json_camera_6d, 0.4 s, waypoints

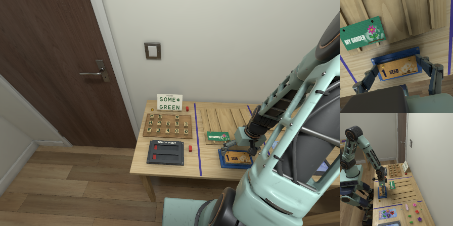R 330 201 700, 0 67 74, 100 4 -3, 119. Base. Camera 681, 0 -67 -74
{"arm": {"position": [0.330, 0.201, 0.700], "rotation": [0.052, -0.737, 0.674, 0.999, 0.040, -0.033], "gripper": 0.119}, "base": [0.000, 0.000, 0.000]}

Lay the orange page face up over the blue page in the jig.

{"arm": {"position": [0.330, 0.201, 0.700], "rotation": [0.051, -0.737, 0.674, 0.999, 0.040, -0.032], "gripper": 0.134}, "base": [0.000, 0.000, 0.000]}
